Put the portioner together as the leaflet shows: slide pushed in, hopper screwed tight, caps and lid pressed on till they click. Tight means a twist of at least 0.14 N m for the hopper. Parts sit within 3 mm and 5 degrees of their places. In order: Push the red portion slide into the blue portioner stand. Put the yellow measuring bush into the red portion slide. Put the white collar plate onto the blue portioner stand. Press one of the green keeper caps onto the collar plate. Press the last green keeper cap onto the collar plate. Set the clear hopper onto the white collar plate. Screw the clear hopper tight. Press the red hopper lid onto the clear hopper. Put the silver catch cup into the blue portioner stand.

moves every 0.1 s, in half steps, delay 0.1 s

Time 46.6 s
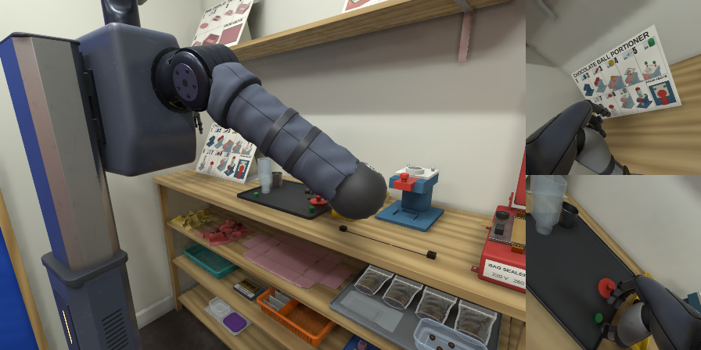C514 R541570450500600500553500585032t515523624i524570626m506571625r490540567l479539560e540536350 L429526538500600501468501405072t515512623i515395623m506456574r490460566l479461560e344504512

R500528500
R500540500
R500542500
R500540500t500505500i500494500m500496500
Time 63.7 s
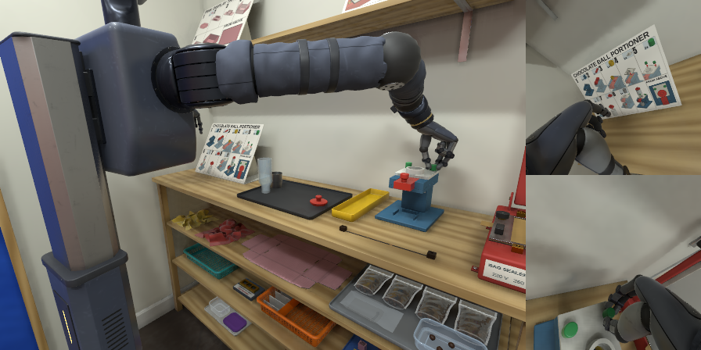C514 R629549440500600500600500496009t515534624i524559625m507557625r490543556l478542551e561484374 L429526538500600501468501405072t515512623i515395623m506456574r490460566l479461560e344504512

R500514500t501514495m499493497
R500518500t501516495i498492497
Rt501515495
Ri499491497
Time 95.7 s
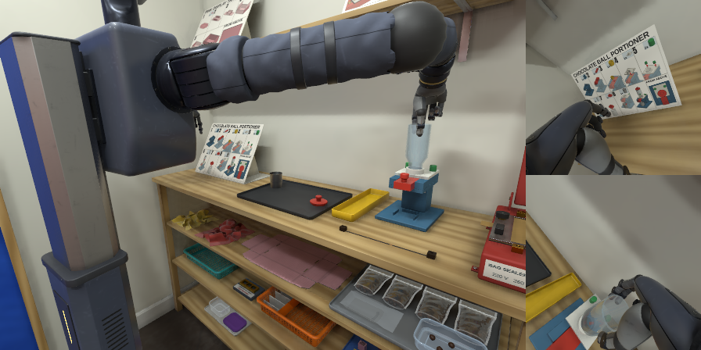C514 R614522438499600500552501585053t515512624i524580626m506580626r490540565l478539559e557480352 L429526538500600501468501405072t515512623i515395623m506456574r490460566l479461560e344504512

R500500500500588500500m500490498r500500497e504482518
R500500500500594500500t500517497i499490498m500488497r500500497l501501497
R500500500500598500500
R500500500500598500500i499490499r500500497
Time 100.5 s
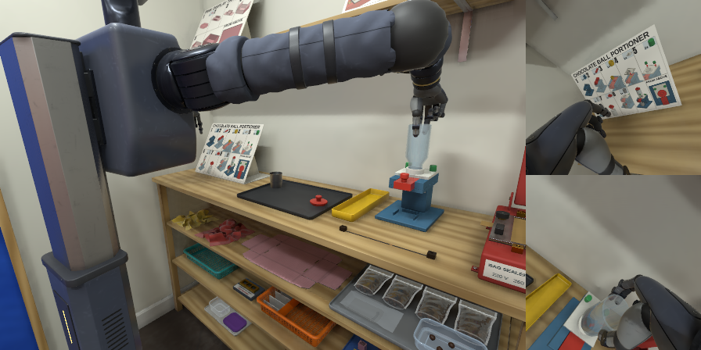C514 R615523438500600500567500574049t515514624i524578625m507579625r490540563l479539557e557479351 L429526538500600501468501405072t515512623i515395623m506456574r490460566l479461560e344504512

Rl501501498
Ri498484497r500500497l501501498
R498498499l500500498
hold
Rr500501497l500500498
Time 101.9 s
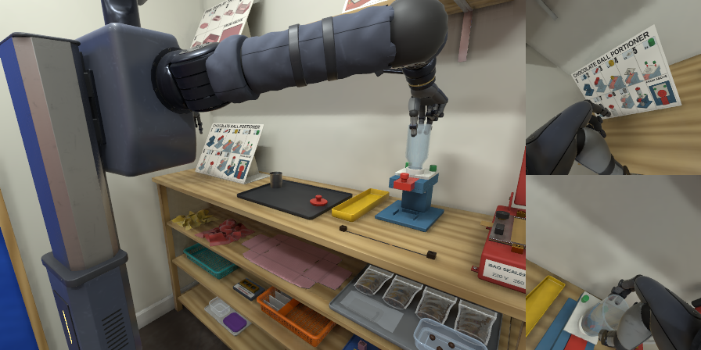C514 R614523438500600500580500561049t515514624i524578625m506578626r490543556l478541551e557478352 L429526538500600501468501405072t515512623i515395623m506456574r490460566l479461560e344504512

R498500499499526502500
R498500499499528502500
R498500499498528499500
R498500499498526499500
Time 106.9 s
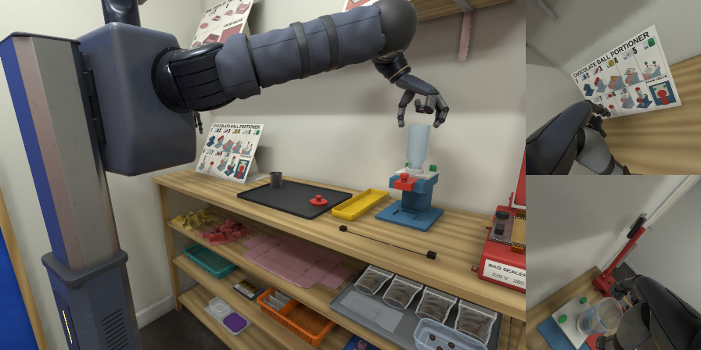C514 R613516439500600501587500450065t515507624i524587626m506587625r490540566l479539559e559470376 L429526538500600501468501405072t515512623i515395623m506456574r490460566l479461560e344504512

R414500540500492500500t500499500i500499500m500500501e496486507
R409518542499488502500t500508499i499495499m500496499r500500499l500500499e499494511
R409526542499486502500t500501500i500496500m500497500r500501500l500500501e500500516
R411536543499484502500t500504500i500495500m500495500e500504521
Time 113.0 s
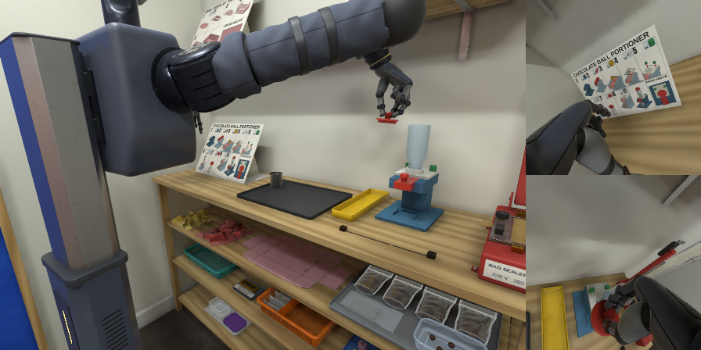C514 R599508445487599500599513497013t515530624i524558626m506560625r490542556l478541551e558468368 L429526538500600501468501405072t515512623i515395623m506456574r490460566l479461560e344504512

R565492469500500500500
R551500478
R533504486500500500500
R515502494
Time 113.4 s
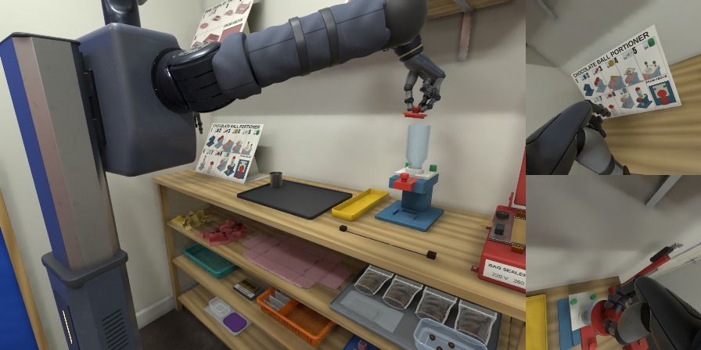C514 R613506438486599500599514497013t515530624i524558626m506560625r490542556l478541551e558468368 L429526538500600501468501405072t515512623i515395623m506456574r490460566l479461560e344504512

hold
hold
hold
hold
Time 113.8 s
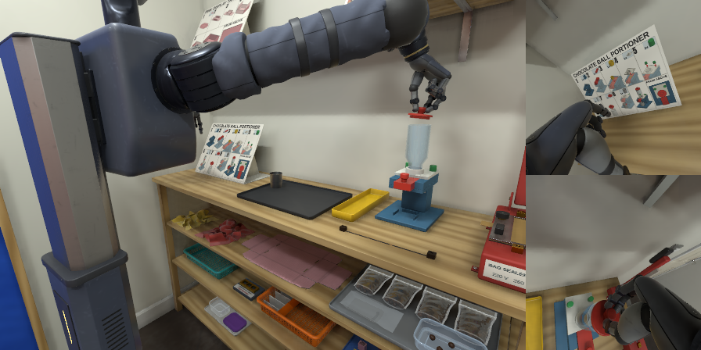C514 R615507438486599500599514497013t515530624i524558626m506560625r490542556l478541551e558469368 L429526538500600501468501405072t515512623i515395623m506456574r490460566l479461560e344504512

hold
R498510499500502500500
R498520499
R500522500
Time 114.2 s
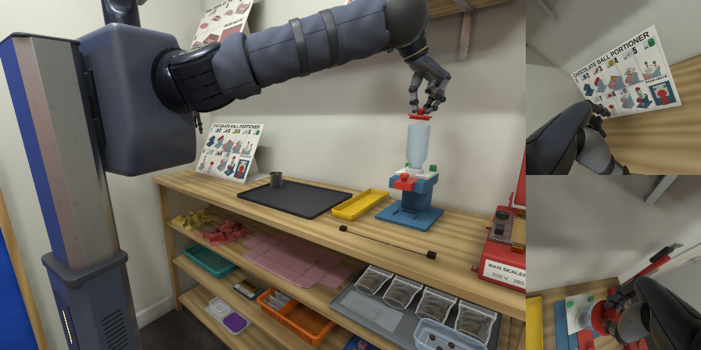C514 R615508438486599500599514496013t515530624i524558626m506560625r490542556l478541551e558469368 L429526538500600501468501405072t515512623i515395623m506456574r490460566l479461560e344504512

R502516501
R506508501
R512502500501500498500
R507502499499500493500
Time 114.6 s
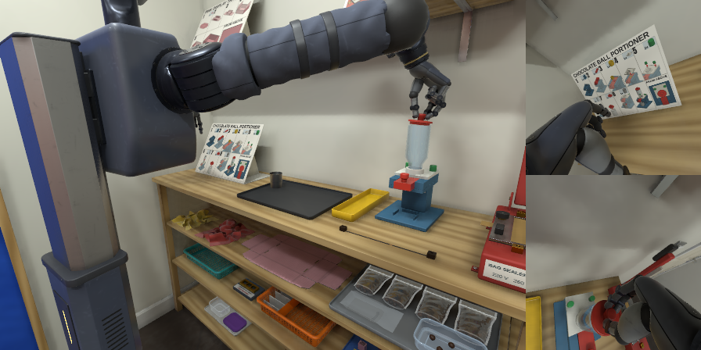C514 R616511438486599501599514496013t515530624i524558626m506560625r490542556l478541551e559470368 L429526538500600501468501405072t515512623i515395623m506456574r490460566l479461560e344504512

R498504499499500486500
R494506499499500481500
R492508498501500482500t501517495r500501500l500501500
R494512499501500489500
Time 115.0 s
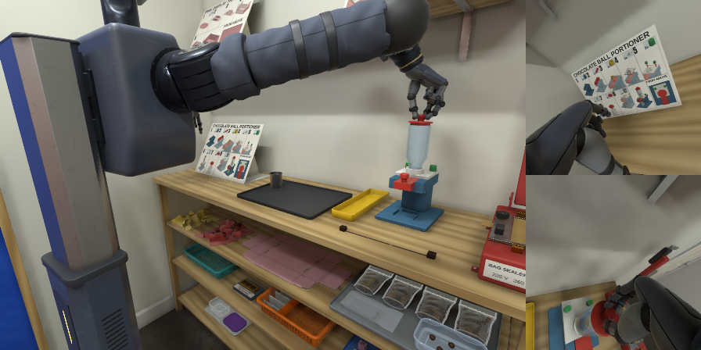C514 R615512438497600500600503497013t515530624i524558626m506559625r490542556l478541551e559471366 L429526538500600501468501405072t515512623i515395623m506456574r490460566l479461560e344504512

R498512499e500500496
R498514499e500496500
R500518500
R501518498
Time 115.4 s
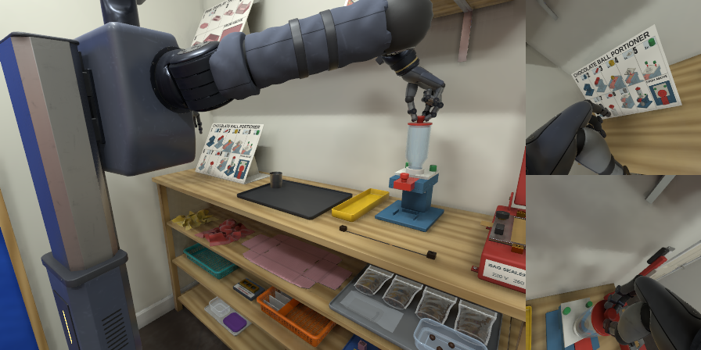C514 R615513438501600501600500496013t514531624i524558626m506560625r490543556l478542551e558471363 L429526538500600501468501405072t515512623i515395623m506456574r490460566l479461560e344504512

hold
hold
hold
R501508498
R501502498t501513497i498492498m500494498
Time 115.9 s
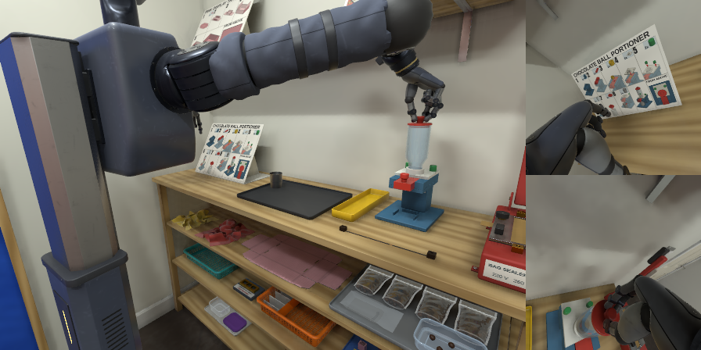C514 R615513438500600501600500497013t514531624i524558626m506560625r490543556l478542551e558471363 L429526538500600501468501405072t515512623i515395623m506456574r490460566l479461560e344504512

R503500499t500504499i499497499m500498499
Rt500499500i500501500m500501500
Rt500498500i500503500m500502500
Rt500498500i500504500m500504500
Rt500496500i500504500m500505500
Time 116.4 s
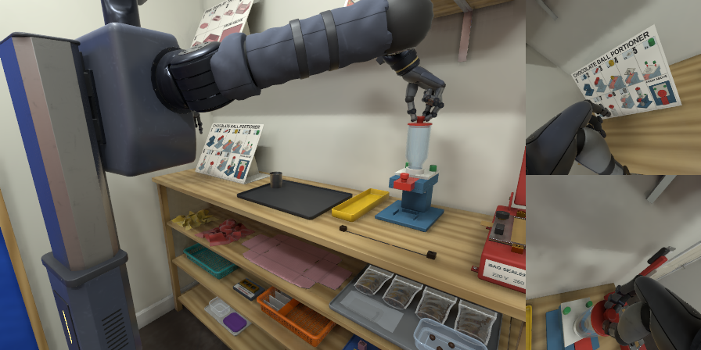C514 R615513438500600500600500497017t514528625i524560626m506561625r490543556l478542551e558471364 L429526538500600501468501405072t515512623i515395623m506456574r490460566l479461560e344504512

Rt500492500i500510500m500509500r500499502l501498502
Rt501494500r500498506l500499503
R498500499t501498500r500499504l500499504
Rt501501500r500499503l500499503
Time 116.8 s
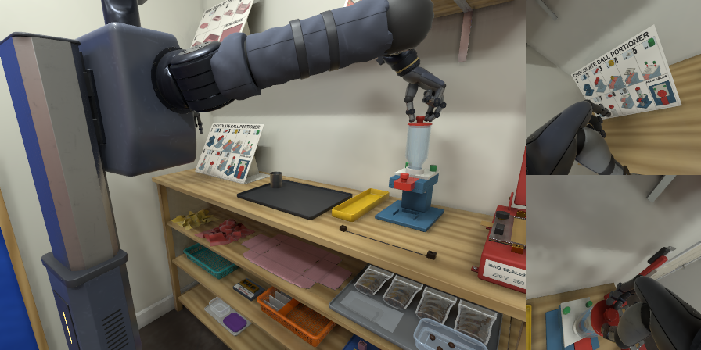C514 R615513438500600500600500497032t514522625i524568626m506569625r490542558l479541553e558471364 L429526538500600501468501405072t515512623i515395623m506456574r490460566l479461560e344504512

Rm501500500r500500502l501497504
Rt500501500l501498503
Rr500500502l500499504
Rr500500502l500500502
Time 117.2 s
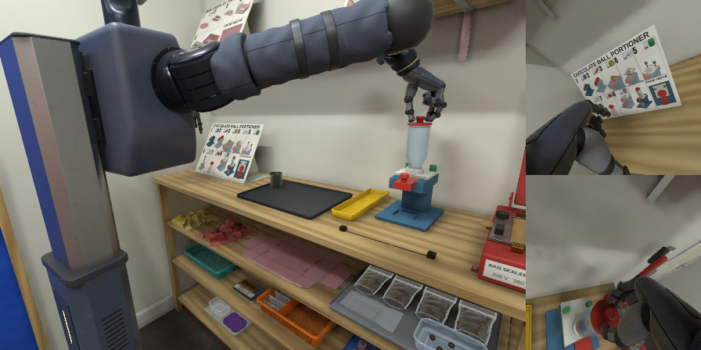C514 R615513438500600500600500497033t515523625i524571626m506570625r490541562l479538557e558471363 L429526538500600501468501405072t515512623i515395623m506456574r490460566l479461560e344504512

hold
Rr500500502
R500498500t500498500i499501500m500502500l500501500
R499482502t500490500i499510500m500510500
R495464504t500482500i500518500m500519500r500499501
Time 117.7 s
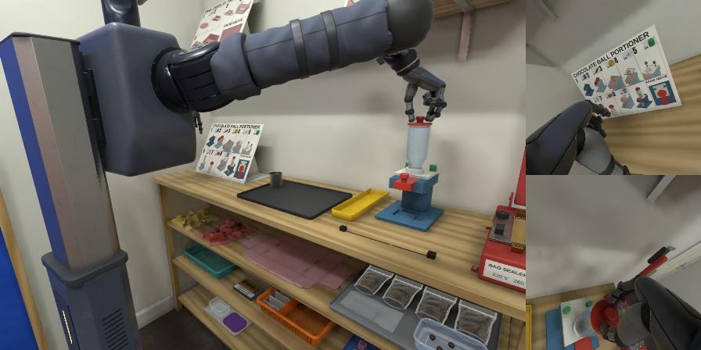C514 R615513438500600500600500497034t515522625i524571626m507571625r490541565l478539559e558471363 L429526538500600501468501405072t515512623i515395623m506456574r490460566l479461560e344504512

R474470522t500481500i500519499m500519500
R448490545503498499500
R429508564509490500500
R423518570518484501500e501498507
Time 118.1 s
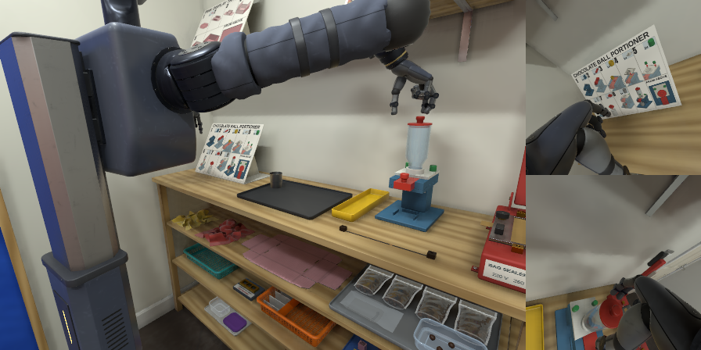C514 R607508444500600502600500498073t515503625i524591625m507591625r490540566l478539559e558469366 L429526538500600501468501405072t515512623i515395623m506456574r490460566l479461560e344504512

R421522571522480501500
R420526568526476503500
R423530565527474505500
R429532564528474506500
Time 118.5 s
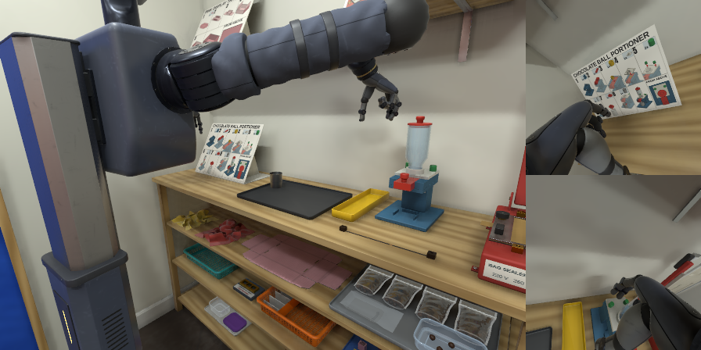C514 R590513461497598519599500514075t515501625i524592625m507592625r490540566l478539559e559470367 L429526538500600501468501405072t515512623i515395623m506456574r490460566l479461560e344504512

R433534561528474506500e503518495
R434534558529474509500e503518499
R438534555528474511500e504522502
R441536554527474513500e504526505
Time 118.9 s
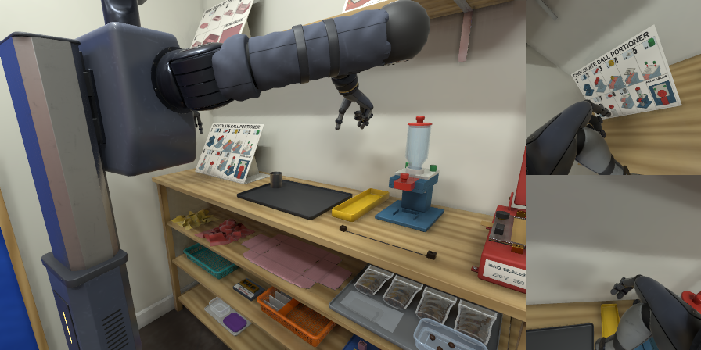C514 R575520475487592537594500533075t515501625i524592625m507592625r490540566l478539559e559475367 L429526538500600501468501405072t515512623i515395623m506456574r490460566l479461560e344504512

R443538555527474513500e504526509
R444540554527474513500e504526514
R444544552525474513500
R446544553524474515500
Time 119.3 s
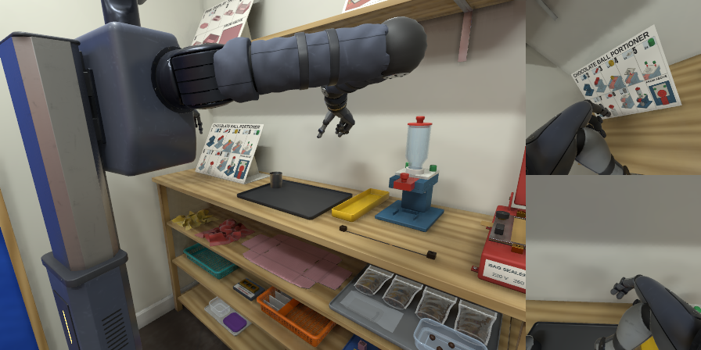C514 R563527486472583549587500549075t515501625i524592625m507592625r490540566l478539559e560480369 L429526538500600501468501405072t515512623i515395623m506456574r490460566l479461560e344504512

R445548554524474518500
R447554555524474518500
R447560555522474519500
R444566556521474520500e496524566
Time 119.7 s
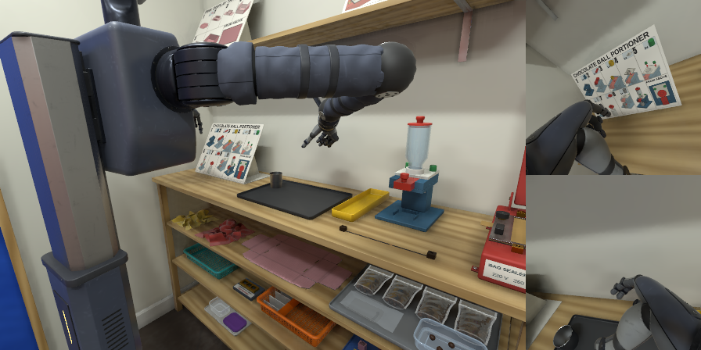C514 R548539499450567554574501567075t515501625i524592625m507592625r490540566l478539559e561488377 L429526538500600501468501405072t515512623i515395623m506456574r490460566l479461560e344503512

R444574556521476520500
R452578556519478519500
R460578549516480516500
R469572540511484513500
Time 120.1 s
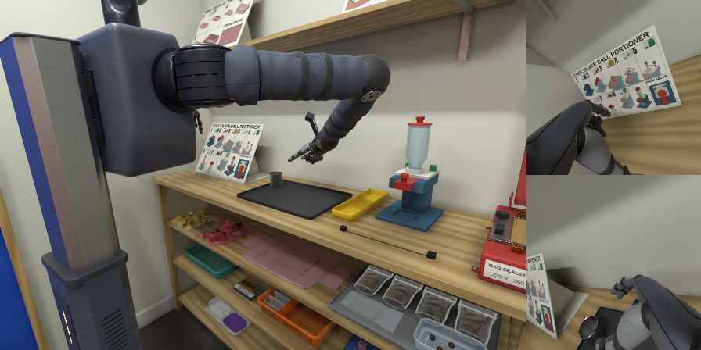C514 R536554511431551552560501580075t515501625i524592625m507592625r490540566l478539559e559489396 L429526538500600501468501405072t515512623i515395623m506456574r490460566l479461560e344504512

R475564525508488511500e476550553
R482548515507492508500e481548531
R492530507503496504500e489532517
Re497516501
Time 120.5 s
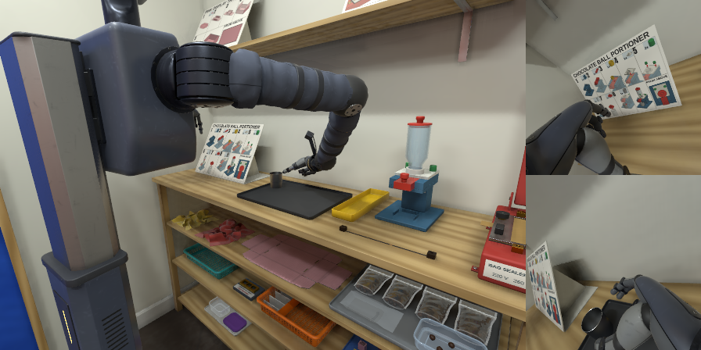C514 R531566516423542548553500585075t515501625i524592625m507592625r490540566l478539559e553497410 L429526538500600501468501405072t515512623i515395623m506456574r490460566l479461560e344504512

hold
hold
hold
hold
hold
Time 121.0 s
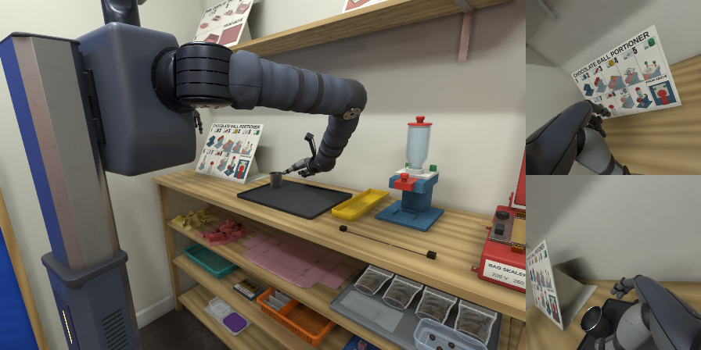C514 R531566516423543548553500585075t515501625i524592625m507592625r490540566l478539559e553499410 L429526538500600501468501405072t515512623i515395623m506456574r490460566l479461560e344504512

hold
R502500501
hold
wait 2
R481518510502500501500
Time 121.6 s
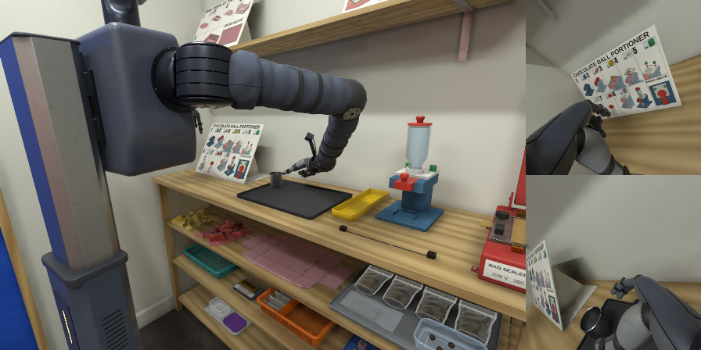C514 R531567516423543548553500585075t515501625i524592625m507592625r490540566l478539559e553499410 L429526538500600501468501405072t515512623i515395623m506456574r490460566l479461560e344504512

R463536521
R450544530
R448538533t500503500i500494500m500496500
R452530529t500504500i500493500m500495500
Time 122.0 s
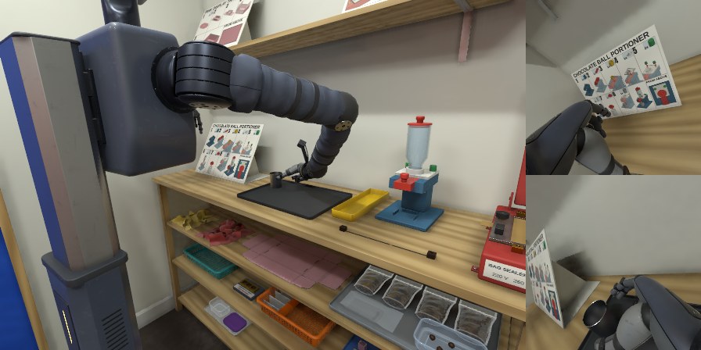C514 R523574521423542548553500585075t515501625i524592625m507592625r490540566l478539559e550506414 L429526538500600501468501405072t515512623i515395623m506456574r490460566l479461560e344504512

R463522521m500495500e479522523
R480512512t500504500i500494500m500495500e488510514
Rt500504500i500494500m500495500
Rt500504500m500495500
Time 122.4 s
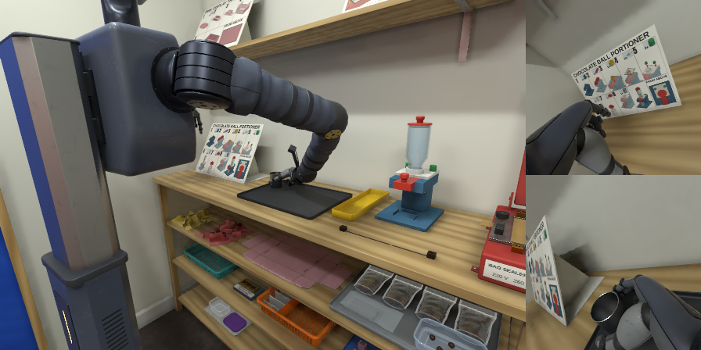C514 R516578525423542548553500585065t515505625i524585625m507586625r490540566l478539559e545511419 L429526538500600501468501405072t515512623i515395623m506456574r490460566l479461560e344504512

Rt500504500i500495500m500495500
Rt500504500i500495500m500495500
Rt500504500m500495500
Rt500504500i500495500m500495500
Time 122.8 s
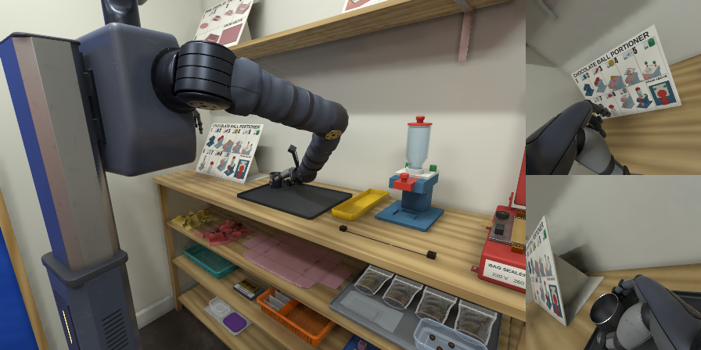C514 R516578525423542548553500585053t515511625i524577625m507579625r490540566l478539559e545512419 L429526538500600501468501405072t515512623i515395623m506456574r490460566l479461560e344504512

Rt500499500i500501500m500495500
Rt500499500i500501500m500495500
Rt500501500i500499500m500499500
Rt501508499i500496500m500498499r500500499
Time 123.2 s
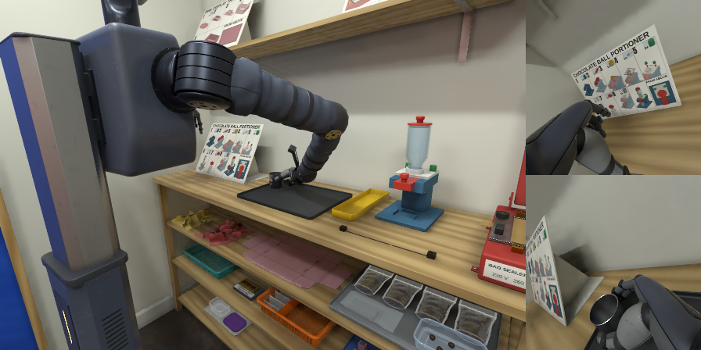C514 R516578525423542548553500585051t515510625i524577625m507575626r490540566l478539559e545512419 L429526538500600501468501405072t515512623i515395623m506456574r490460566l479461560e344504512

Rt501514499i499494500m500497499r500500497l501500497
Rt501517498i499493499m499494498
Rt501515499r500500497
Rt501515498i500491498m500491498r500500497l501500498
Rl500500498
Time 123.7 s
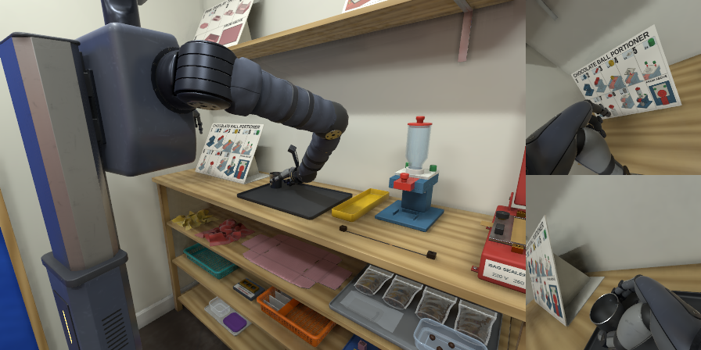C514 R516578525423542548553500585047t515513624i523576625m506575625r491540563l479539557e545512419 L429526538500600501468501405072t515512623i515395623m506456574r490460566l479461560e344504512

Rm500492498r500500497l500500498
Rt501516498i499492499r500500497l500500498
R500494500
R500482500i499493499r499501498l500501498
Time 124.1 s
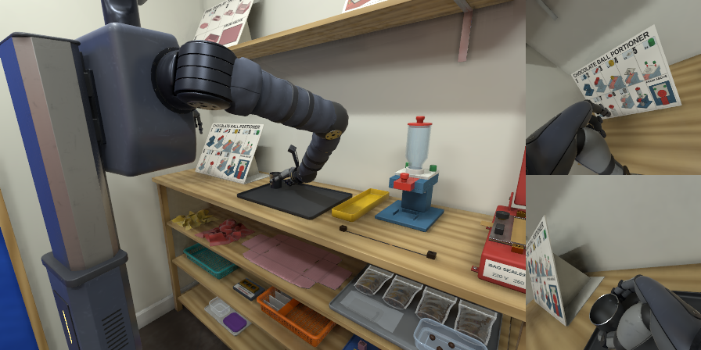C514 R516578525423542548553500585047t515512624i524574625m507574625r491540560l479539554e545512419 L429526538500600501468501405072t515512623i515395623m506456574r490460566l479461560e344504512

R504472493
R516474475
R529480454500502500500r500501499l500501499
R543484434500508500500
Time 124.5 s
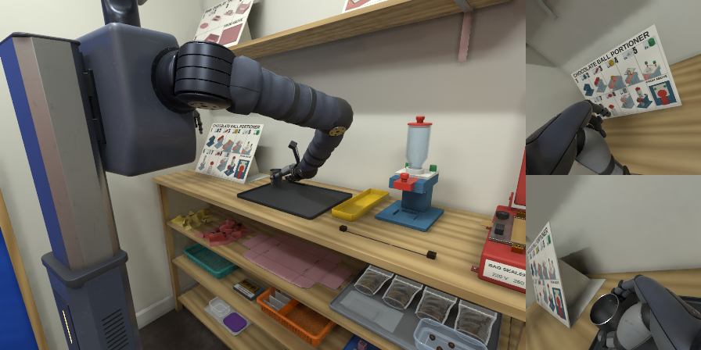C514 R517574524423542548553500585047t515512624i524575625m506574625r490540558l479540552e548509415 L429526538500600501468501405072t515512623i515395623m506456574r490460566l479461560e344504512

R550488420500514500500
R555490412502518501500t500516498r500501499l500501499
R555492412502522501500e518528375
R550494416500524500500e503536377
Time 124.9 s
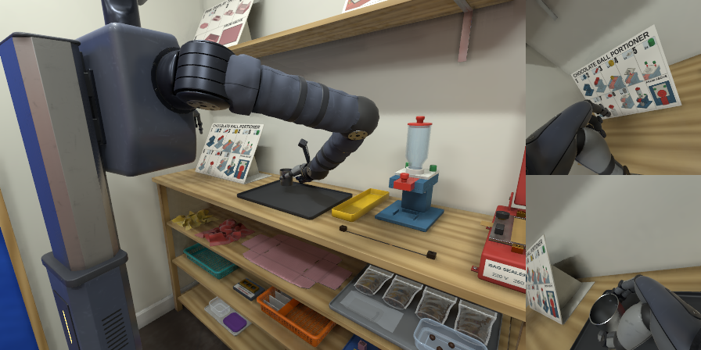C514 R528570507428542556561500579047t515512624i524575625m506574625r490541557l478541552e556510394 L429526538500600501468501405072t515512623i515395623m506456574r490460566l479461560e344504512

R546494420500524500500t501516498r500502499e498522394
R547496418500526500500e503488415
R551496414500530500500e506464426
R556498410500532500500e502462426
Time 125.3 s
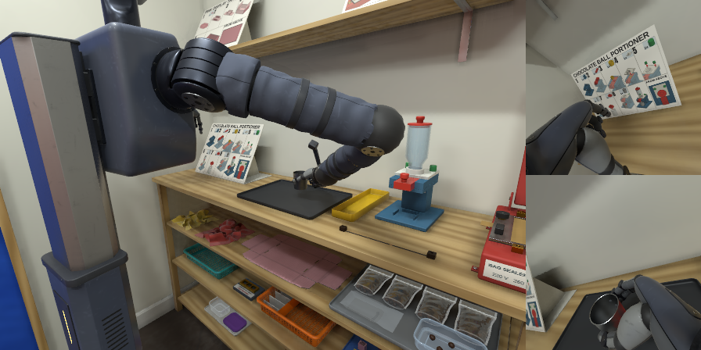C514 R540569489440542568575500566047t514512624i524575625m506574625r490543556l478542551e557513371 L429526538500600501468501405072t515512623i515395623m506456574r490460566l479461560e344504512

R554498409500532500500
R552500408500534500500
R554500409500534500500
R555500412500534500500
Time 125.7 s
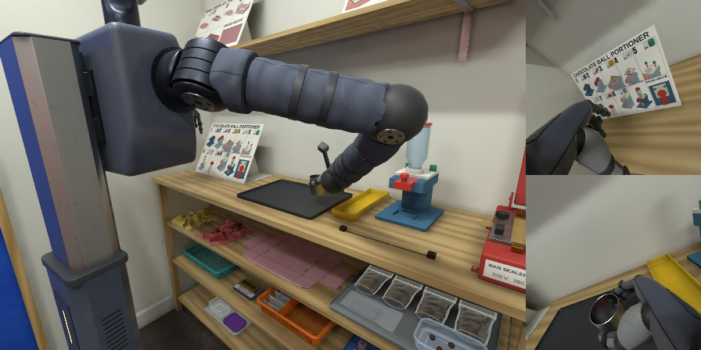C514 R552569470459542581589500545047t514512624i524575625m506574625r490543556l478542551e556506355 L429526538500600501468501405072t515512623i515395623m506456574r490460566l479461560e344504512

R555500412502534501500
R553502411502534501500
R553502411500532500500
R555504412500532500500
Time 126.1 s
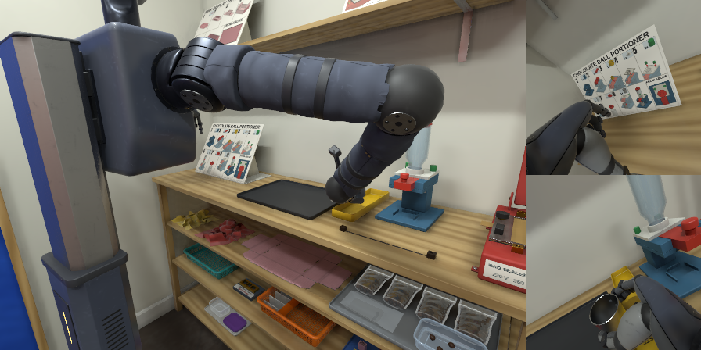C514 R564569453479542588597500524047t514512624i524575625m506574625r490543556l478542551e552501342 L429526538500600501468501405072t515512623i515395623m506456574r490460566l479461560e344504512

R555506412500530500500
R554508413500528500500
R554508413500526500500
R550510420500524500500
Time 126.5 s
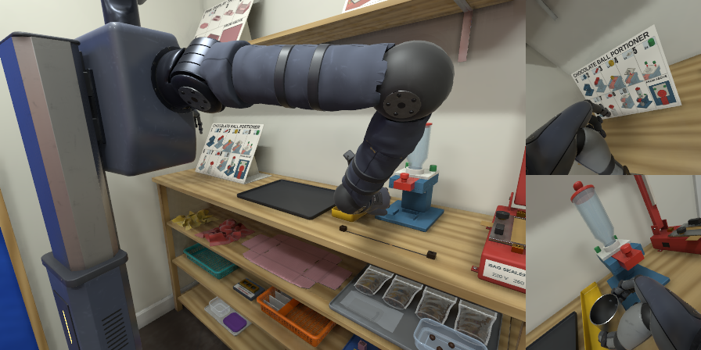C514 R578570431502542591600500498047t514512624i524575625m506574625r490543556l478542551e549495334 L429526538500600501468501405072t515512623i515395623m506456574r490460566l479461560e344504512

R544510433500520500500
R533510447500514500500
R525512459500508500500
R515506476500506500500
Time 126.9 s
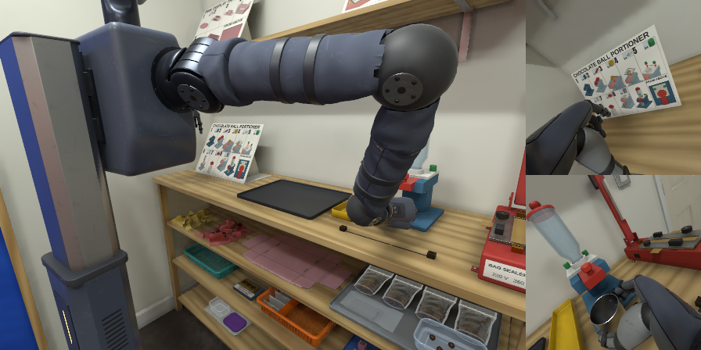C514 R588572416515542590599500483047t514512624i524575625m506574625r490543556l478542551e547492331 L429526538500600501468501405072t515512623i515395623m506456574r490460566l479461560e344504512

R507502492
R500500500
hold
hold
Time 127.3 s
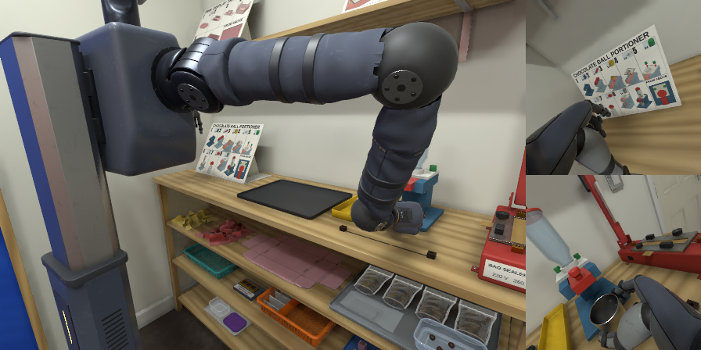C514 R590573413517542589598500481047t514512624i524575625m506574625r490543556l478542551e547492330 L429526538500600501468501405072t515512623i515395623m506456574r490460566l479461560e344504512

Rt502516498i499492499
hold
hold
hold
R515502515
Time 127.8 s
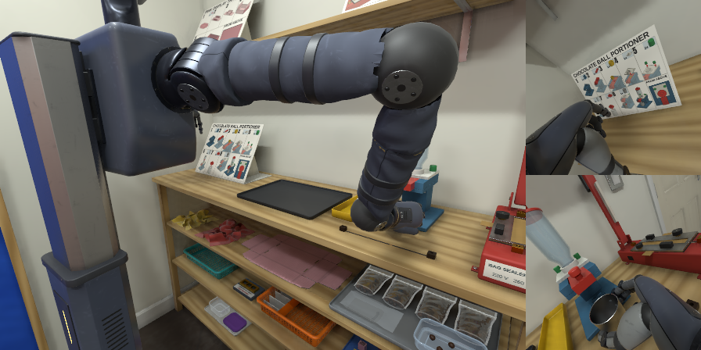C514 R590573413517542589598500481047t515512624i524575625m506574625r490543556l478542551e547492330 L429526538500600501468501405072t515512623i515395623m506456574r490460566l479461560e344504512

R528504531
R541504543
R546504545
R547502544
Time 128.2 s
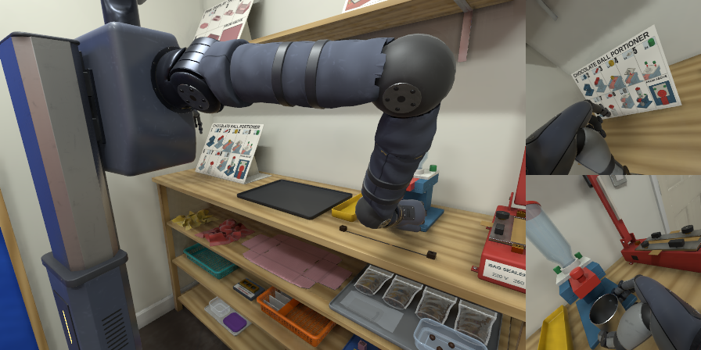C514 R594574417517542589598500481047t515512624i524575625m506574625r490543556l478542551e548495334 L429526538500600501468501405072t515512623i515395623m506456574r490460566l479461560e344504512

R544500540498500499500e515514531
R536498533
R529500527
R521504520
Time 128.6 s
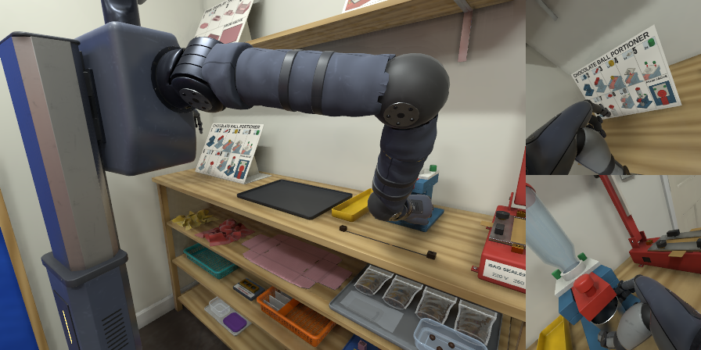C514 R605574427517542589598499481047t515512624i524575625m506574625r490543556l478542551e551499340 L429526538500600501468501405072t515512623i515395623m506456574r490460566l479461560e344504512

R517502514
R508502507
hold
R500500500500500500500
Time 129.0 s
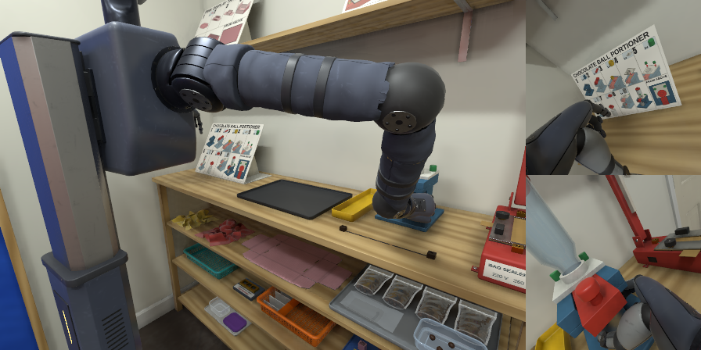C514 R608575431517542589598500481047t515512624i523574625m506574625r490543556l478542551e552501343 L429526538500600501468501405072t515512623i515395623m506456574r490460566l479461560e344504512

hold
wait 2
Rt500509499i500496499m500497499
Rt500501500i500499500m500499500
Rt500499500i500501500m500501500
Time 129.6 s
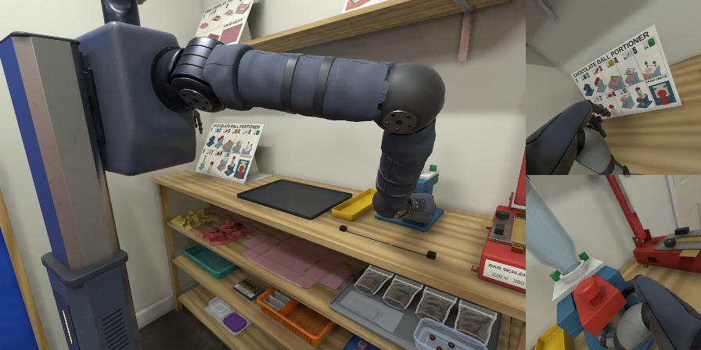C514 R608575431517542589598500481047t515512624i523574625m506574625r490543556l478542551e552501343 L429526538500600501468501405072t515512623i515395623m506456574r490460566l479461560e344504512

Rt500498500i500503500m500503500
Rt500497500i500504500m500504500
Rt500494500i500510500m500510500r500499502l500499501
Rt500491500i500513500m500514500r500498504l501498503
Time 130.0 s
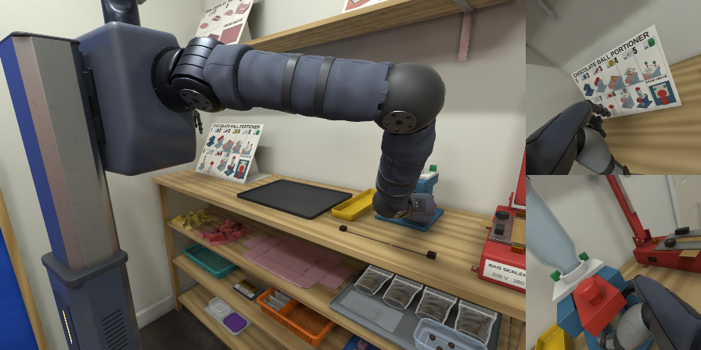C514 R608575431517542589598500481053t515509624i524577625m506577625r490543556l478542551e552501343 L429526538500600501468501405072t515512623i515395623m506456574r490460566l479461560e344504512

Rt500495500i500511500r500496505l501498506
Rr500498506l500499504
R500500500
Rr500501503l500500502
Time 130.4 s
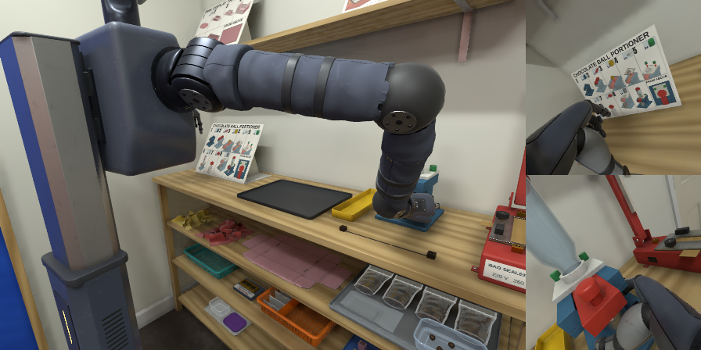C514 R608575431517542589598500481073t515502624i524590625m506590625r490540561l479540556e552501343 L429526538500600501468501405072t515512623i515395623m506456574r490460566l479461560e344504512

Rr500500502
Rr500500502
Rr500500502l500500502
hold
R499500497
R497496480l501499501
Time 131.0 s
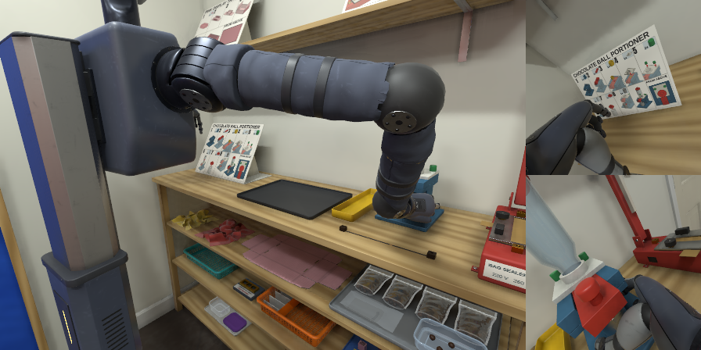C514 R608575431517542589598500481073t515502624i524590625m506590625r490540566l478540559e552501343 L429526538500600501468501405072t515512623i515395623m506456574r490460566l479461560e344504512

R492490457
R488480434
R486470422
R486464426
